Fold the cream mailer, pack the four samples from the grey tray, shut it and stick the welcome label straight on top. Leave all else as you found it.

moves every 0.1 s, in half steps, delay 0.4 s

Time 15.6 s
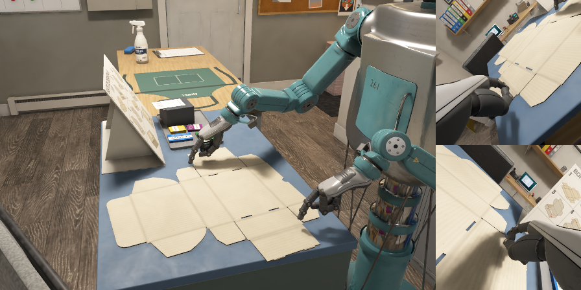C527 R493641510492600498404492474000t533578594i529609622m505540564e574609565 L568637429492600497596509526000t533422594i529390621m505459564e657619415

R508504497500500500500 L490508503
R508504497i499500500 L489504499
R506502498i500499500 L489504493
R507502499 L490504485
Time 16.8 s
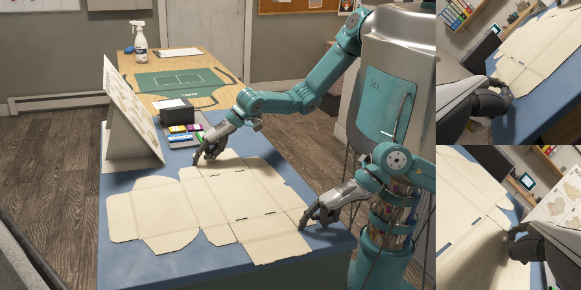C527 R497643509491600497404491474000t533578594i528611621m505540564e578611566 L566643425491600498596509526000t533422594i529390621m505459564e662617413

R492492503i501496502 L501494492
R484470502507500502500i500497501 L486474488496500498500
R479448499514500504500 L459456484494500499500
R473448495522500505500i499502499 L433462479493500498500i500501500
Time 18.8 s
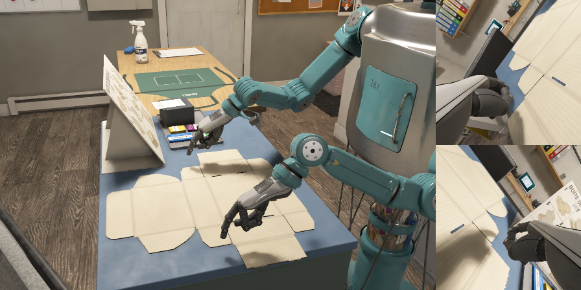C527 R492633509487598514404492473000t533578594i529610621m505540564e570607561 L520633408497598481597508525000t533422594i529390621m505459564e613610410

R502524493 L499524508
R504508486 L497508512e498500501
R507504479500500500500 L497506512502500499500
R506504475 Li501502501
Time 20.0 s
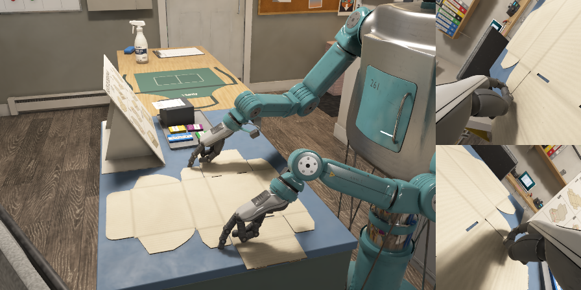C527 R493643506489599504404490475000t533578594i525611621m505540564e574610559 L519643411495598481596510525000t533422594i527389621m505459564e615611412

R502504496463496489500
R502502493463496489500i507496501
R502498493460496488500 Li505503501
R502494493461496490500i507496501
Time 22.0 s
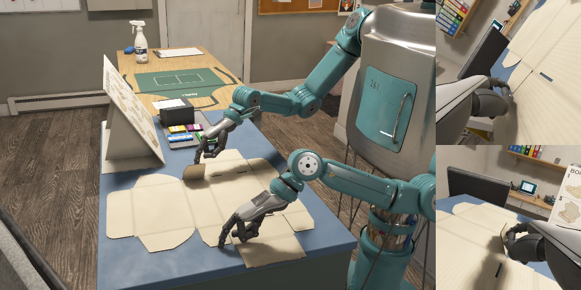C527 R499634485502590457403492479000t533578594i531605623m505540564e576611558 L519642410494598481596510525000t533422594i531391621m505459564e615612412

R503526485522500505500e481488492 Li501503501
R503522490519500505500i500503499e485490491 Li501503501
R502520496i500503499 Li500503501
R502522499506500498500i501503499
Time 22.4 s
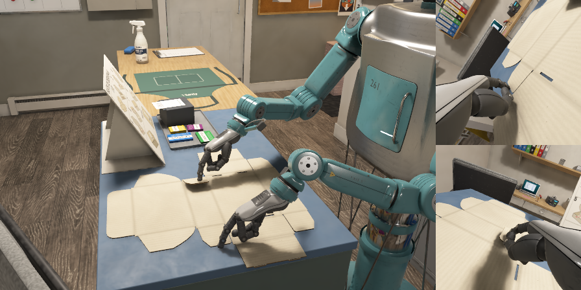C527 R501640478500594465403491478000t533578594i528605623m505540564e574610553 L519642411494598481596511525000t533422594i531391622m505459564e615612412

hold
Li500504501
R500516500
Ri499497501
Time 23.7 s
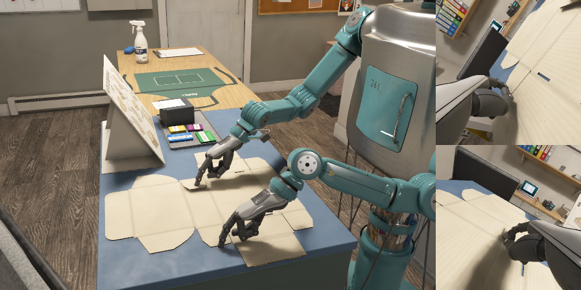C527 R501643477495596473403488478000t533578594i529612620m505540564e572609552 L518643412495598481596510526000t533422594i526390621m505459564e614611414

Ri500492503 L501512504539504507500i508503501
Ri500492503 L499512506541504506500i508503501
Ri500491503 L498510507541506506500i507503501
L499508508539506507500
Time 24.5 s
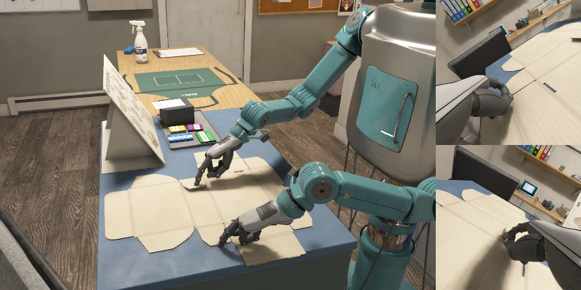C527 R501642477494596473403488478000t533578594i528612621m505540564e572609552 L518644413483596523595510530000t533422594i525390622m505459564e621613410

L497482512528504506500i510504500
L495474519518506504500
L492470529
L491470537500506500500
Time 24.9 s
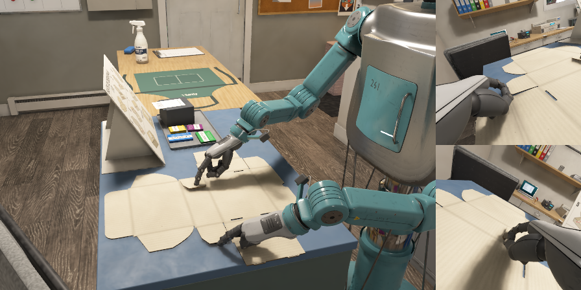C527 R500642477494596473403488479000t533578594i528611621m505540564e572609552 L518643414477585547594507532000t533422594i527390621m505459564e623613409

Ri502489504 L491474543492506496500
L489482547487508493500i504505502
L487490551484508490500
L487500554483506488500i499506503e472494512
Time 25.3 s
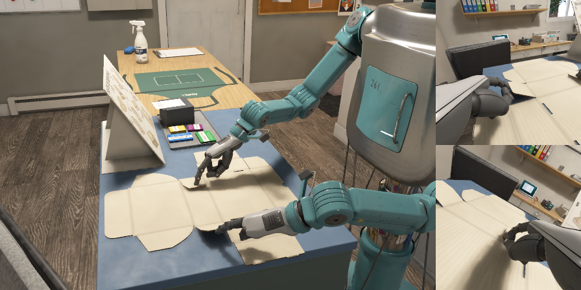C527 R500642477494596473403488479000t533578594i528611621m505540564e572609552 L517636417474581553594508534000t533422594i533388620m505459564e623613409

L485508555480504488500i495508504e471490505
L485516555483502488500i492508504e473488501
L484510554i494506502e474488500
R507510499497496490500i500489503 L486518550498502497500e482494506
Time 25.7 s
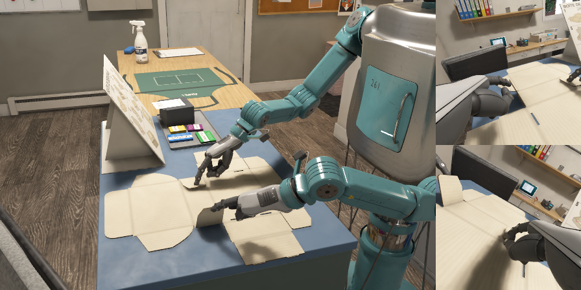C527 R500642477494596473403488479000t533578594i529611621m505540564e572609552 L515631424476585546594510531000t533422594i541386619m505459564e620613411

R507496502486496488500 L488528543495502497500i497502501e486496511
R501482512480496488500 L490532536489502496500i497501500e485494507
R496470521476498489500 L494532528482500496500i497499500e483490498
R493470521481498492500i499499500 L495526517483500495500i497498500e485488494
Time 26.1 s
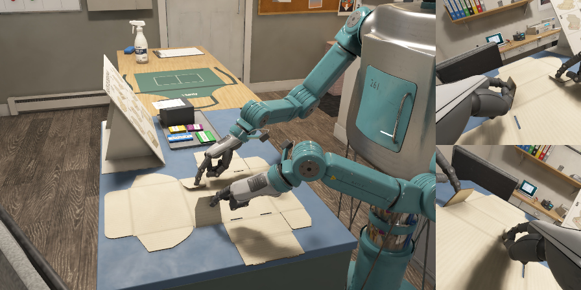C527 R501642477495596472403488478000t533578594i530609622m505540564e572609552 L512634436481590538595508530000t533422594i532396623m505459564e615611413

Ri499503499 L498516507490500497500i498498500e490490490
Ri500508498 Li499497499e495494491
R500500500i499504499 L502506499i500497499
Ri500505498 L500506500i500496499
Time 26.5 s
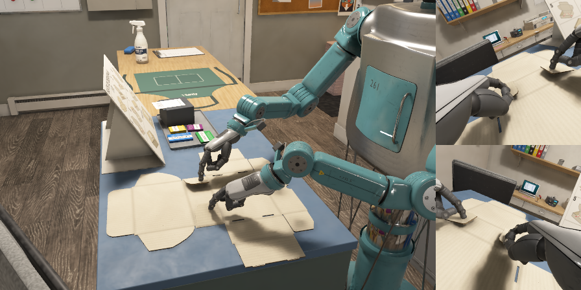C527 R501638479501591459403491479000t533578594i529600624m505540564e573609557 L511640441483594530595508529000t533422594i528395623m505459564e612610413

Ri500505498 Li500497499
R500502500 Li500498499
Li500499499
Ri500500501
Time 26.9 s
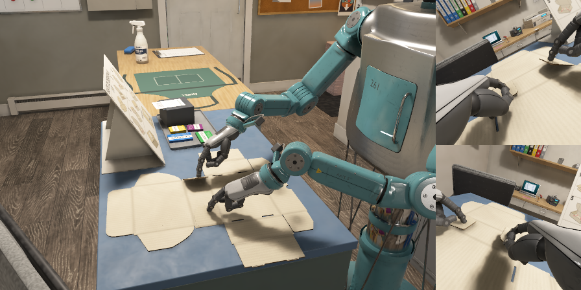C527 R501636480502590457403492478000t533578594i528606622m505540564e573609559 L511641442483595527595509529000t533422594i528391622m505459564e611609412

R500502500i500499500
R500504500i500499500
Li501501501
hold
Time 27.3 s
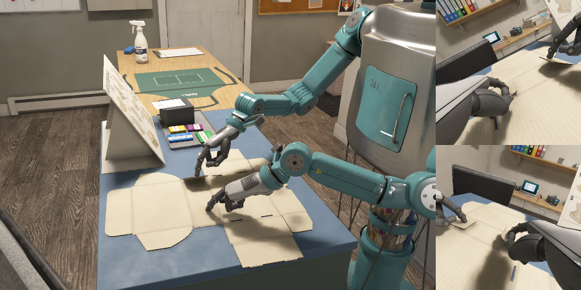C527 R501636480502590457403492478000t533578594i529610621m505540564e573609559 L511641442483595528595509529000t533422594i528389621m505459564e611609412

hold
R495488517 L499498498504500499500
R490478533 L502492496508500501500
R486478547 L503480488515500503500
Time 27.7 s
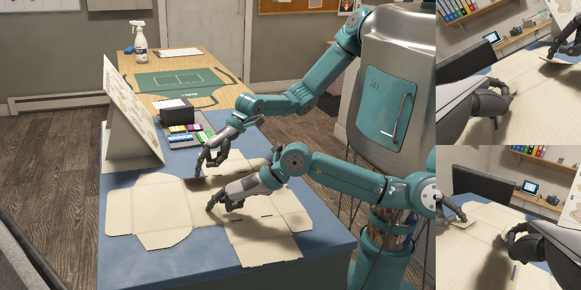C527 R501637480502590457403492478000t533578594i529610621m505540564e573609559 L511641442483595528595509529000t533422594i529389621m505459564e611609412

R486486550 L505470478519500505500
R486496547 L507466467
R488504543 L511468459506500501500
R491512537 L512476454
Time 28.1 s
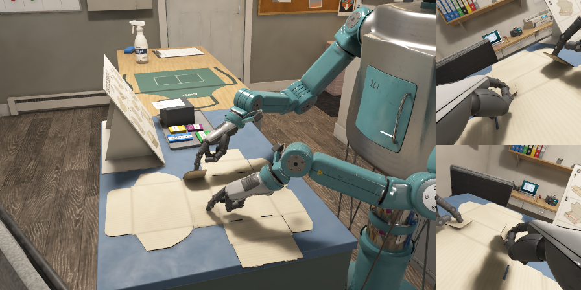C527 R499634486502590457403492478000t533578594i529610621m505540564e572608563 L511640441482593533595508529000t533422594i529390621m505459564e612609410

R493512533 L513486452
R497500548512500503500 L514498453
R504486566525500506500 L512504457
R510480577532500508500 L510510464
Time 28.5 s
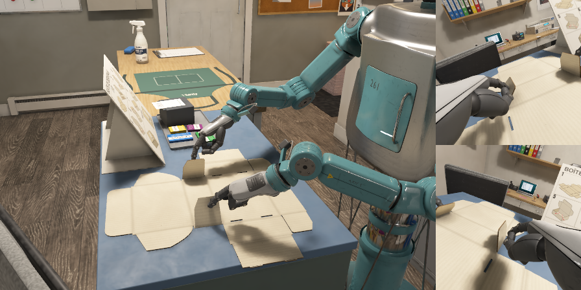C527 R497634495502590457403492478000t533578594i529610621m505540564e572607569 L513633433481590539595508530000t533422594i529390622m505459564e615608404

R514484576533500510500 L510512467497500500500
R523490574533500510500 L522502457486500496500
R534496572535500508500 L535488444475500494500
R543502571533500507500 L546480438468500492500
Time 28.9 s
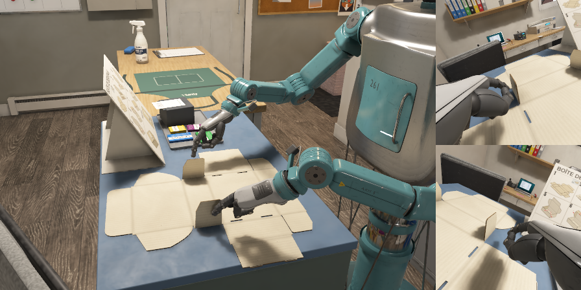C527 R497632508499595470403492477000t533578594i529610621m505540564e573604577 L515633424481590539595508529000t533422594i529390622m505459564e618607399

R549508568532500508500 L551482442467500490500
R552510569532500508500e529480553 L559490448467500490500
R548510564532500508500 L566498455467502490500
R529506540521500504500 L573504460467500490500
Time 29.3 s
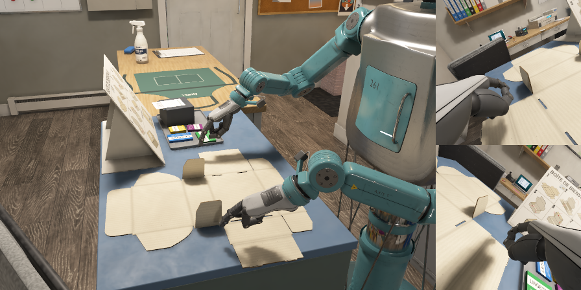C527 R502631522493599491404491475000t533578594i529610621m505540564e576602585 L521633415483595528595509529000t533422594i529390622m505459564e621605395

R511502514 L575506463467500490500
R501500502 L578508466469500489500e551480467
L572508469470500491500
L546506481479500493500
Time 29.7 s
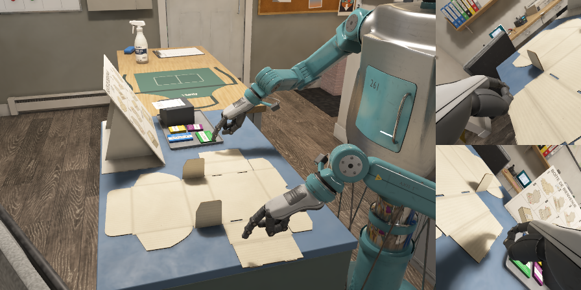C527 R512633536487598512404491473000t533578594i529610621m505540564e582598596 L534631404489599504596509526000t533422594i529390622m505459564e629602387

L518504494
L502502499
hold
hold
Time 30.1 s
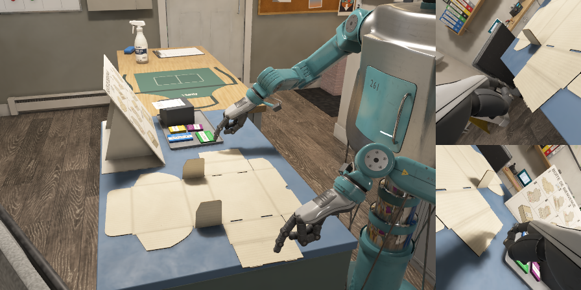C527 R513633537487598514404491473000t533578594i529610621m505540564e583598597 L549632396495598482597509524000t533422594i529390622m505459564e641598380

hold
hold
R498500501
hold
hold
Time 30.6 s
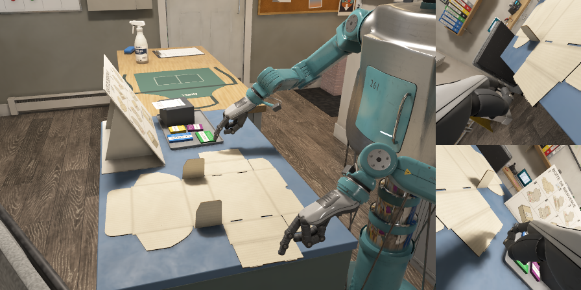C527 R512633537487598514404491473000t533578594i529610621m505540564e583598597 L550633396496598481597509524000t533422594i529390622m505459564e641598380

R500498500
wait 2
R507526499501502502500 L494526499500502500500
R514550499501506502500 L487548500500506500500
R513556500 L490554500
R506542498 L494540502
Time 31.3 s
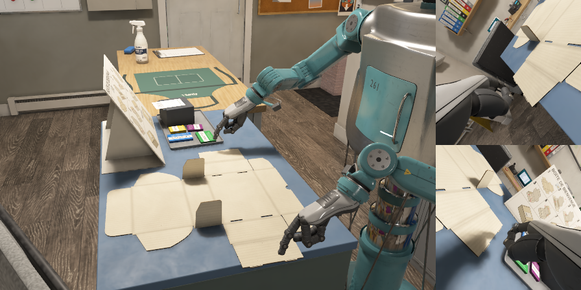C527 R512633537487598514404491473000t533578594i529610621m505540564e583597597 L550633396496598481597509524000t533422594i529390622m505459564e641598380

R502524493 L498522507
R503508488 L497508515
R504504489 L496502521
L493500523
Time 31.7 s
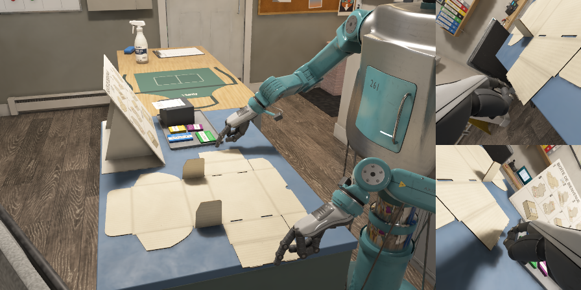C527 R514642537487598515403491476000t533578594i529610621m505540564e586601596 L548642396496598481597508522000t533422594i529390622m505459564e642601382

L495500517503500500500
Ri502498501 L496500511510500503500
Ri503498501 L499502506522502505500i503499499
L501504502533502507500
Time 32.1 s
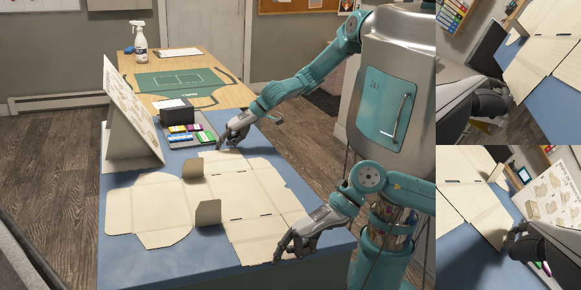C527 R515643535486598514403490476000t533578594i527611621m505540564e587602594 L547643399496598481597509522000t533422594i528390622m505459564e641602384

Ri504498501 L500506500537502509500i504499499
L500504500539502510500
Ri505498501 L500502500540502509500i505500500
L500500500540502509500
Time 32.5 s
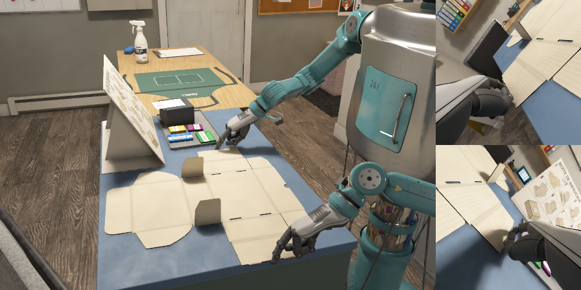C527 R514643535486598515403490477000t533578594i527611621m505540564e587602594 L547644400493600494597508524000t533422594i526390621m505459564e643602384

L498498501539502510500i506500500
Ri505499500 L500498503539502510500
Ri506499500 L500496503539504510500i506501500
L500494503539502510500i506501500
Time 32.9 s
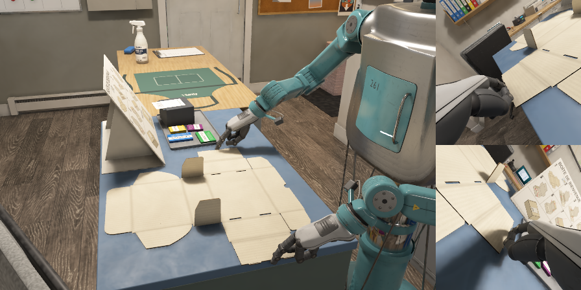C527 R514643535486598515403490477000t533578594i527610622m505540564e587602594 L547644400488598518596508526000t533422594i526390621m505459564e647600381

L500488503532502508500i505502500e506478482
L498480507523502507500
L496472511
L496468518i501501501
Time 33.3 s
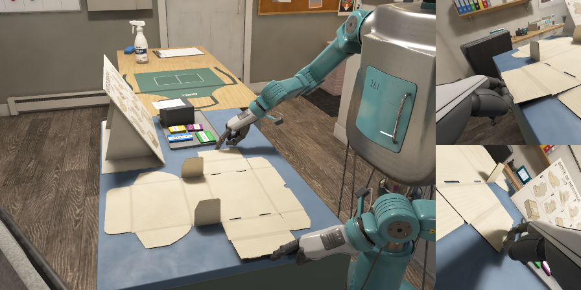C527 R514643536486598515403490477000t533578594i528610621m505540564e587602594 L546643401481588543596507527000t533422594i530389621m505459564e650596378

Ri504499500 L494468525496500498500
L494470531489500496500i500501501
L489464541481502495500t500500501i500502501
Ri503498500 L488454550475502494500i499502501
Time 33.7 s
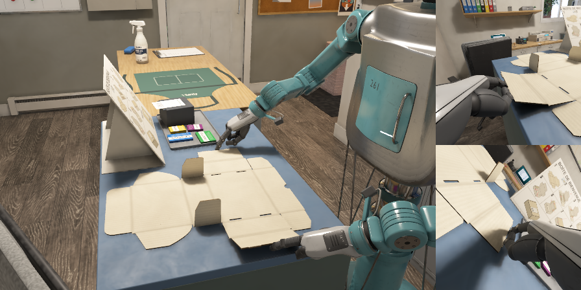C527 R514643535486598515403490477000t533578594i530611621m505540564e587602594 L546639403478581555596507528000t533422594i532390621m505459564e651593376

L487448551478502495500i499502500
L487448551485502497500i499501500
Ri503497501 L487452554i500501500
L485456558496500498500
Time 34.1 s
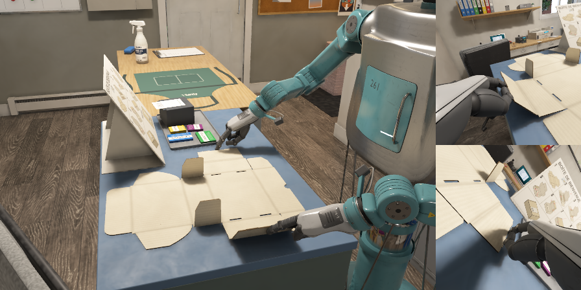C527 R514643535486598515403490477000t533578594i530611621m505540564e587602594 L545631410480586547596507528000t533422594i531390621m505459564e650594376

L484464561499500498500
L485472558
Ri502497501 L490484539
hold
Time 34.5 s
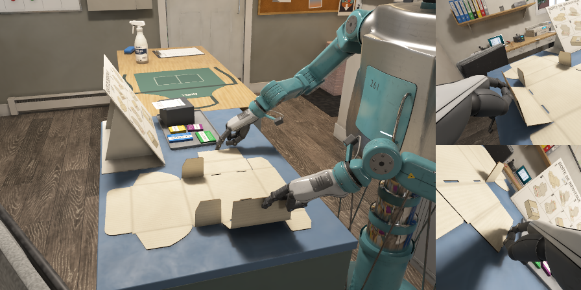C527 R514643535486598515403490477000t533578594i530610621m505540564e587602594 L542620421481590539596508527000t533422594i528390621m505459564e639598380

hold
L500502500
hold
hold
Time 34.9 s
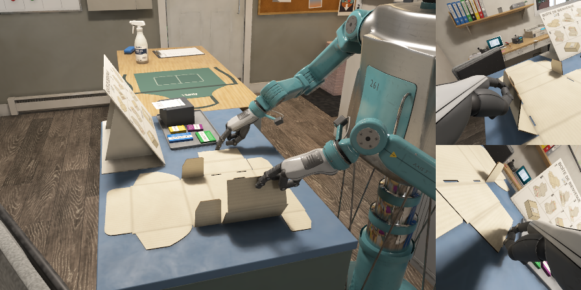C527 R514643535486598515403490477000t533578594i530610621m505540564e587602594 L540616429482590539596508527000t533422594i529390621m505459564e633601384

L508514468
Ri501497501 L515526435
L519540421
L518550430
L514554443
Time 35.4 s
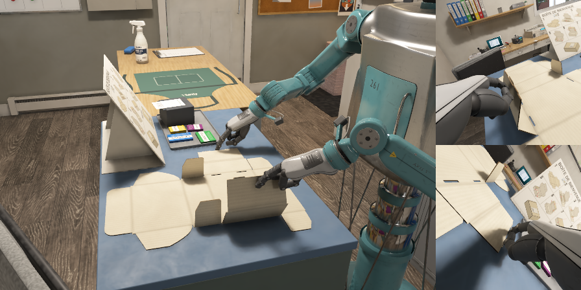C527 R514643535486598514403490477000t533578594i530610621m505540564e587602594 L540617427482590539596508527000t533422594i529390621m505459564e635600383

L513550459497500500500i500499500
L534536478490500497500
L559522494479500493500
L570512511473502488500
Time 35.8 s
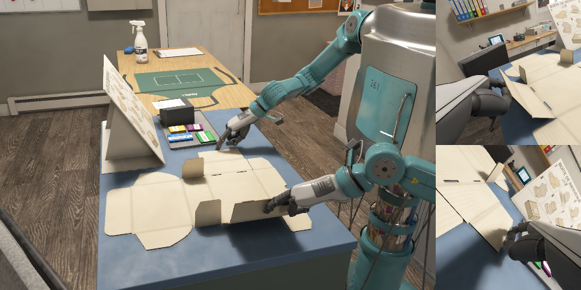C527 R515643535486598514403490476000t533578594i529610621m505540564e587602594 L544625414482590539596508527000t533422594i529391621m505459564e643596378

L570512524470502485500
L566512532468502485500
L560510534466502486500
L543510535464500487500
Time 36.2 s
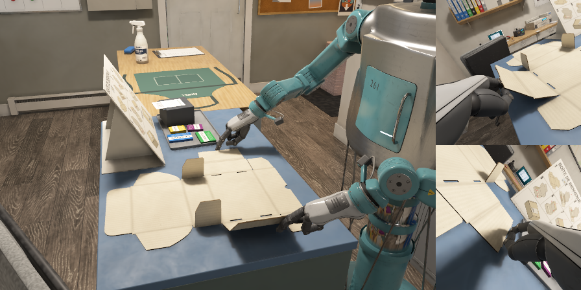C527 R515643535486598514403490476000t533578594i529610621m505540564e587602594 L552632410485594531596507526000t533422594i529390621m505459564e651594376

L526510533464500490500
L512508531464500493500
Ri501497501 L504506530465502494500
L501502520478502497500
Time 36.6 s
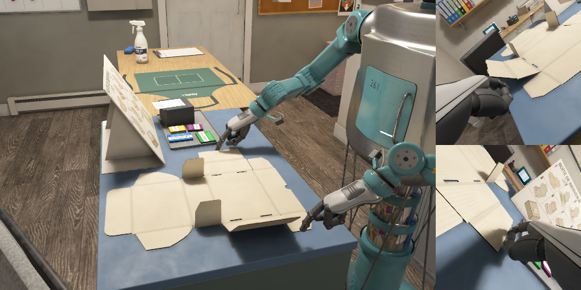C527 R515643535486598514403490476000t533578594i529610621m505540564e587602594 L566634415494600508597504524000t533422594i529390621m505459564e655595378

hold
L500500500499500498500
Ri500497502
hold
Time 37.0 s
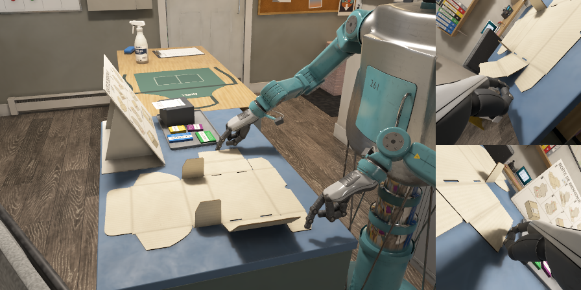C527 R515643535486598514403490476000t533578594i529610621m505540564e587602594 L569636421499599484597505522000t533422594i529390621m505459564e648604386

R501504502 L500510503500500503500
R502504503500500497500 L498526504499502506500e512498499
R504504505 L499536506499502506500
L498534501
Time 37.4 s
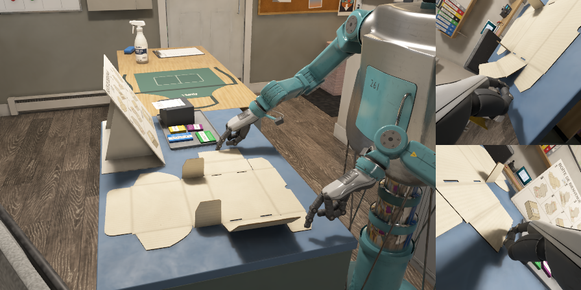C527 R515643535486598514403490476000t533578594i529610622m505540564e587602594 L569636421499598482597505522000t533422594i529390621m505459564e647605387

L498524504
Ri500496501 L497512510
R502504496 L497508512i500501500
R504504486i500497500 L497506510
